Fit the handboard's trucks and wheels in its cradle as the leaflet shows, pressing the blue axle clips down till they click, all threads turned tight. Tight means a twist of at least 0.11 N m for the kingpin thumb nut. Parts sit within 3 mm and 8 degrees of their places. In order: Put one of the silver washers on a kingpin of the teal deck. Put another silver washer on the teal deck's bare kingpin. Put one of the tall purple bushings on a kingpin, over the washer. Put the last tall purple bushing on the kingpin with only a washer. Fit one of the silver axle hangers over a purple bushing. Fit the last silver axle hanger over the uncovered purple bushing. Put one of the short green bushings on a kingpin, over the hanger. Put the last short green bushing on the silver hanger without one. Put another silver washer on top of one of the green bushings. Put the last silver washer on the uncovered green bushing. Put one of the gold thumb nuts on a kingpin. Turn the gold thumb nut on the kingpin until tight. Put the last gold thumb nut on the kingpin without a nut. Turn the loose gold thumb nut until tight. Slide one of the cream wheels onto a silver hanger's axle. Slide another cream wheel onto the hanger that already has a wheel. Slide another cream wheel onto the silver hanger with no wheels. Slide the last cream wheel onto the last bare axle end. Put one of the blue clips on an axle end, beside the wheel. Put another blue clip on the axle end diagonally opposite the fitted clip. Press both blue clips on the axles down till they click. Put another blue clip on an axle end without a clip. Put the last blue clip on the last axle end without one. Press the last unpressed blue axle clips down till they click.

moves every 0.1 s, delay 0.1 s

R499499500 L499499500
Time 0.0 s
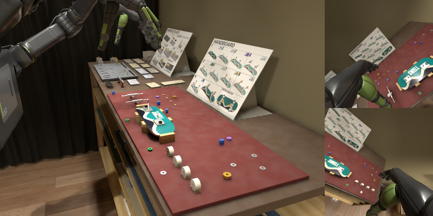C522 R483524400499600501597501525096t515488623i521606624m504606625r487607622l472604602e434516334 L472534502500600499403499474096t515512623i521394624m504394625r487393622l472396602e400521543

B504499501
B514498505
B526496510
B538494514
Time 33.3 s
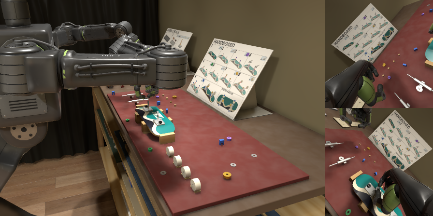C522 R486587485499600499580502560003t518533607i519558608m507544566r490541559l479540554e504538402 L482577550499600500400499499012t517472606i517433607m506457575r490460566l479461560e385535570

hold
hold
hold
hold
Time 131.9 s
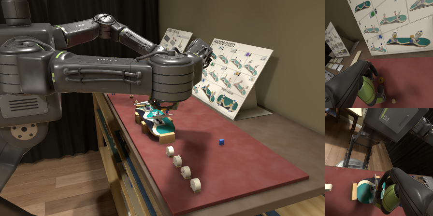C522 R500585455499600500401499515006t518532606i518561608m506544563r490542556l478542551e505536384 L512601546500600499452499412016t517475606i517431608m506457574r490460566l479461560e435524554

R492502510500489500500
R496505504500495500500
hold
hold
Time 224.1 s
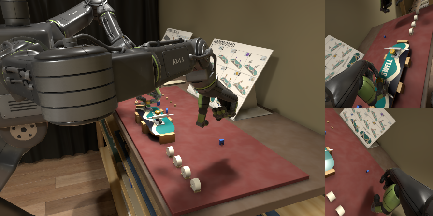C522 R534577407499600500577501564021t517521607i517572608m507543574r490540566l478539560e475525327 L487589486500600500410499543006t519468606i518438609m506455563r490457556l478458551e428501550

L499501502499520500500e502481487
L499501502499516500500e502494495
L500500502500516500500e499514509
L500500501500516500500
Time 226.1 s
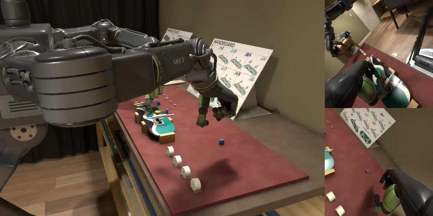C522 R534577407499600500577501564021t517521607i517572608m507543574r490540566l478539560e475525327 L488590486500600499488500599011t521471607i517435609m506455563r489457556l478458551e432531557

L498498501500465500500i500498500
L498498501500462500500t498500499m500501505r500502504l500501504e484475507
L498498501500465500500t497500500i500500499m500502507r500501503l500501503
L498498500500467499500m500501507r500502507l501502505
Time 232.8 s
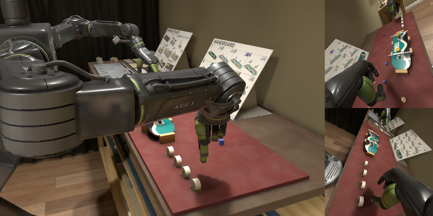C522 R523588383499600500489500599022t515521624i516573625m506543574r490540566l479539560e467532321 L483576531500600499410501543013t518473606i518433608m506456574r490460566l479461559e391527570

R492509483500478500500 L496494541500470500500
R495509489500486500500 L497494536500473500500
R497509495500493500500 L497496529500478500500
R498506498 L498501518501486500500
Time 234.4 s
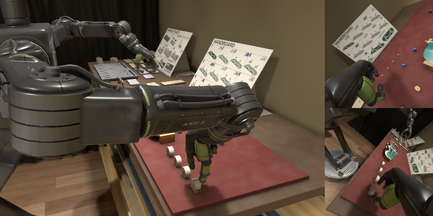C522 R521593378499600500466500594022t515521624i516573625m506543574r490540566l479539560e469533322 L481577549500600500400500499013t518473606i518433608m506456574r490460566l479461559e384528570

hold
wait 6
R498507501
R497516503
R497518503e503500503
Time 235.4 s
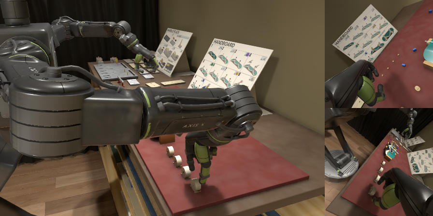C522 R520597379498600500466500594022t515521624i516573625m506543574r490540566l479539560e469533322 L481577549500600500400500499013t518473606i518433608m506456574r490460566l479461559e384528570

R498516501t500506500i500496500e503499503
R499509500
R498504500t500506500i500496500
Rt500505500i500496500
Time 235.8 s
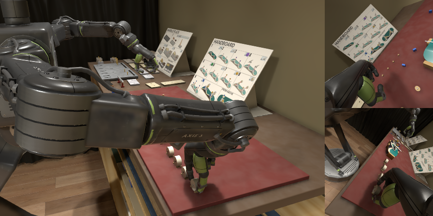C522 R520601379499600500466500594014t515527625i516569625m506543574r490540566l479539560e470533322 L481577549500600500400500499013t518473606i518433608m506456574r490460566l479461559e384528570

Rt500504500i500496500
Rt500500499i499500500
Rt500505499i500495499m500500499r500500499l500500499
Rt501510497i501490497m500500497r500500497l500500497
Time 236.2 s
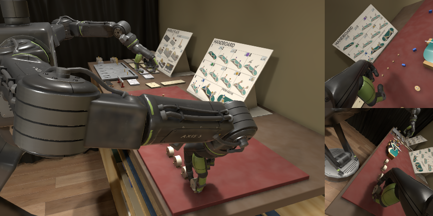C522 R520601379499600500466500594011t515529624i515568625m506543574r490540566l479539559e470533322 L481577549500600500400500499013t518473606i518433608m506456574r490460566l479461559e384528570

Rt501514496i502486496l501500497
R499498500m500500497r500500497
R499493500t501514496m500500497r500500497l501501497
R499487500m500500497
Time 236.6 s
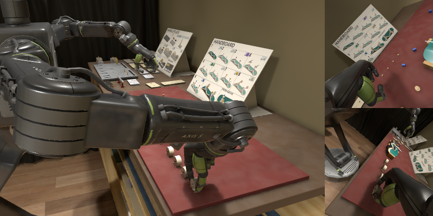C522 R520600379499600500466500594010t515530624i515567625m507544570r490540562l479540555e470533322 L481577549500600500400500499013t518473606i518433608m506456574r490460566l479461559e384528570

R499477500i502487496m500500497r500500497l500500498
R499471503m500500497r500501497l500500498
R497474513
R495482525i501487497m500500497r500501497l500501498
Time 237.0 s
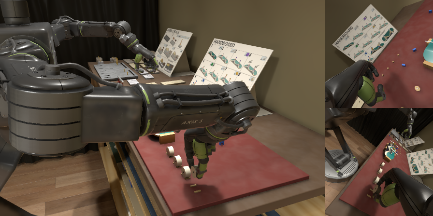C522 R519589383499600500466500594010t515530624i516567625m507544566r490541558l479540553e469532322 L481576549500600500400500499013t518473606i518433608m506456574r490460566l479461559e384528570

R493488539
R491490549e518491514
R490491554m500501498r500501499l500501499e522488518
R490491556500500500500
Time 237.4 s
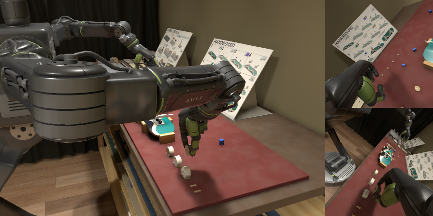C522 R517586401499600499466500594010t515530624i515567625m507544564r490541557l478541552e476528327 L481577549500600500400500499013t518473606i518433608m506456574r490460566l479461559e384528570

R489491556
R490491555r499501499
R490491555e526488532
R490491555e525486535
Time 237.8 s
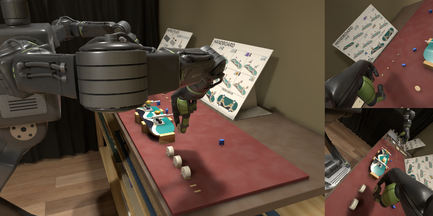C522 R512582428498600499466501594010t515530624i515567625m507545563r490542556l478542551e487524340 L481577549500600500400500499013t518473606i518433608m506456574r490460566l479461559e384528570

R490491555e524488538
R490491555e522488541
R490491554e520489544
R490491554e517489545
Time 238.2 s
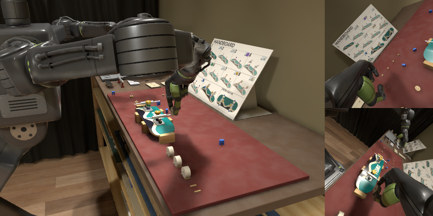C522 R508579449498600499466501594010t515530624i515567625m507545563r490542556l478542551e497518358 L481577549500600500400500499013t518473606i518433608m506456574r490460566l479461559e383528570

R490491555e514489547
R490491554
R490491553
R491493553e505495551
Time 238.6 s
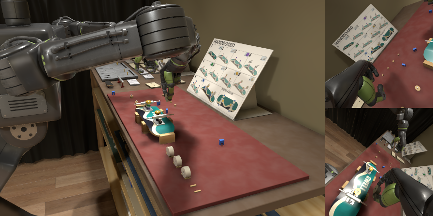C522 R504576473498600499466500594010t515530624i515567625m507545563r490542556l478542551e502515379 L481577549500600500400500499013t518473606i518433608m506456574r490460566l479461559e383528570

R491501550t500513496r500501500e502498550
R492510544
R494523530
R497530517
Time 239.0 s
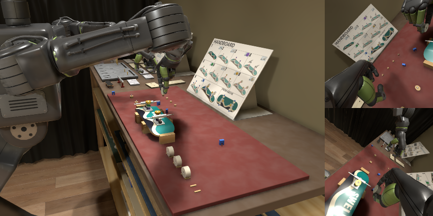C522 R500582494498600499466500594010t514530624i515567625m507545563r490543556l478542551e502517398 L481577549500600499400500499013t518473606i518433608m506456574r490460566l479461559e383528570

R499527506
R499518500
R499508499e500502504
hold
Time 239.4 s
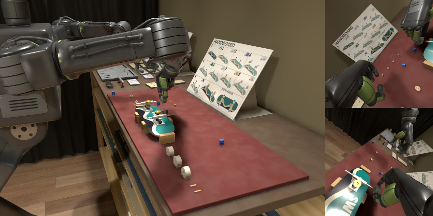C522 R500589495498600499466500594010t514530624i515567625m507545563r490543556l478542551e503521401 L481577549500600500400500499013t518473606i518433608m506456574r490460566l479461559e383528570

hold
hold
R500499498
hold
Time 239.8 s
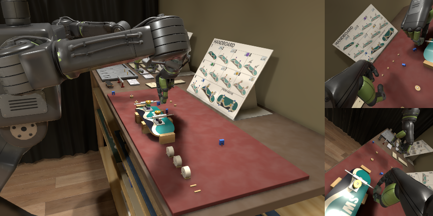C522 R500589495499600500466500594010t514530624i515567625m507545563r490543556l478542551e503521401 L481577549500600499400500499013t518473606i518433608m506456574r490460566l479461559e383528570

R500499497
R500499497
hold
R499499498
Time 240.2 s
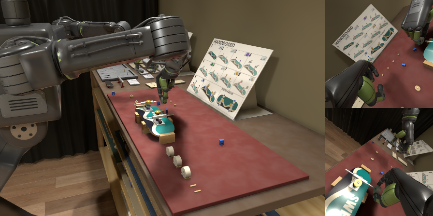C522 R500589494499600500466500594010t514530624i515567625m507545563r490543556l478542551e503521400 L481577549500600499400500499013t518473606i518433608m506456574r490460566l479461559e383528570

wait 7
R499499499
hold
hold
R496499498
R493498497500499500500
R492498496
R493498496
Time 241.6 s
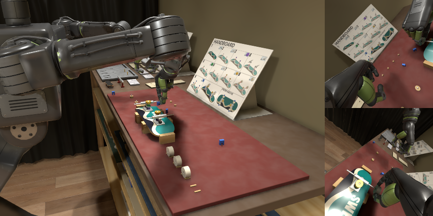C522 R498589494499600500466500594010t514530624i515567625m507545563r490543556l478542551e503520400 L481577549500600499400500499013t518473606i518433608m506456574r490460566l479461559e383528570

R496499497
hold
hold
R494499497
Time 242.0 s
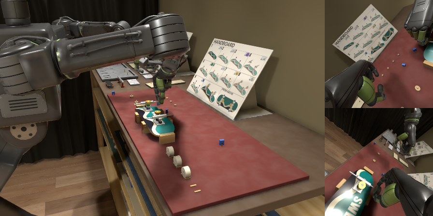C522 R497589493499600499466500594010t514530624i515567625m507545563r490543556l478542551e503520399 L481577549500600499400500499013t518473606i518433608m506456574r490460566l479461559e383528570

R488499495
R487499494
R489499495t501509498i502489497
R494499497t501503499i501496499
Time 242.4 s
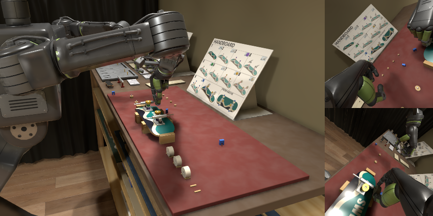C522 R493589492499600499466500594010t514530624i515567625m507545563r490543556l478542551e503518398 L481577549500600499400500499013t518473606i518433608m506456574r490460566l479461559e383528570

Rt500499500i500501500
Rt500497500i500503500
Rt500496500i500504500
Rt500497500
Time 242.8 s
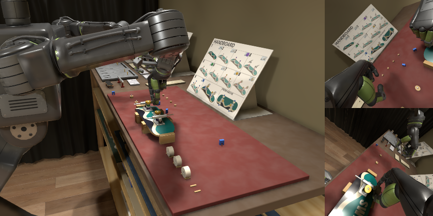C522 R493589491499600499466500594015t514527624i515570625m507545563r490543556l478542551e503518398 L481577549500600499400500499013t518473606i518433608m506456574r490460566l479461559e383528570

Rt500497500i500501500m500499503r500498502l500499501
Rt501497500m500499507r500498504l501497503
R499497499t501496500i500501500m500498507r500498507l501498505
R499490499m500500506l500499503
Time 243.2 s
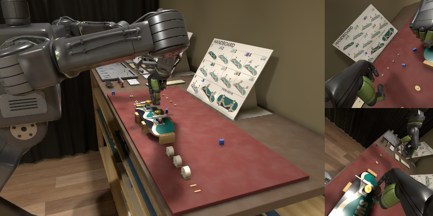C522 R493589491499600499466500594018t515523624i515571625m507543568r490541559l478539553e503518398 L481577549500600499400500499013t518473606i518433608m506456574r490460566l479461559e383528570

R499481498m500500505r500500502l500500502e497487499
R500473496i500501500r500500502l501499502e496483496
R501469492r500500502l501500502e497486491
R503478479
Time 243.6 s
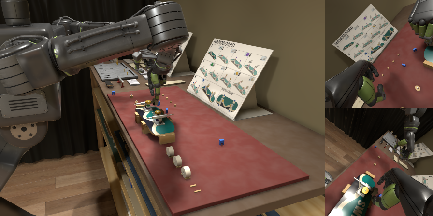C522 R493581491499600500466500594021t515521624i515573625m507543574r490541564l479538557e501512395 L481577549500600499400500499013t518473606i518433608m506456574r490460566l479461559e383528570

R505490465500499500500r500500502l500500502
R508498452
R509500445500499500500e496503450
R510500441l500501501e492504447
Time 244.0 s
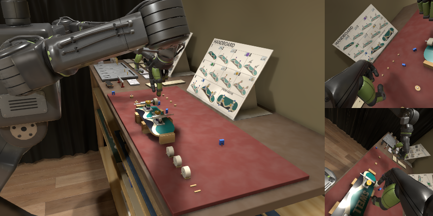C522 R496577475499600500465500594022t515521624i515573625m507543574r490541566l479538559e501512377 L481577549500600499400500499013t518473606i518433608m506456574r490460566l479461559e384528570

R509500442499499500500e489508448
R509501441499498500500e485510447
R510500441e482512451
R510500441e478513452
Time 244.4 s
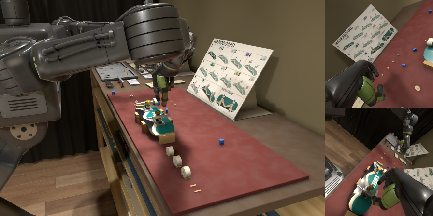C522 R501577447499600500463500593022t515521624i515573625m507543574r490541566l478539560e495516354 L481577549500600499400500499013t518473606i518433608m506456574r490460566l479461559e383528570

R509501442500499501500e476512457
R509506444
R509513449499498500500
R506525463
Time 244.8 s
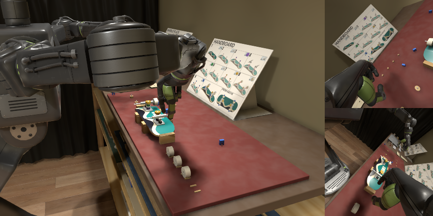C522 R505580423499600500462499592022t515521624i515573625m507543574r490541566l478539560e484523336 L481576549500600500400500499013t518473606i518433608m506456574r490460566l479461559e383528570

R504532477
R502528489
R500519496
R499509499
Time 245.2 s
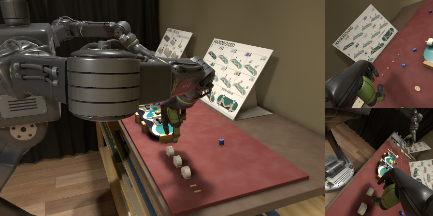C522 R507592417499600499461500592022t515521624i515573625m507543574r490541566l478539560e482528333 L481577549500600500400500499013t518473606i518433608m506456574r490460566l479461559e384528570

hold
hold
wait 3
R499499501
hold
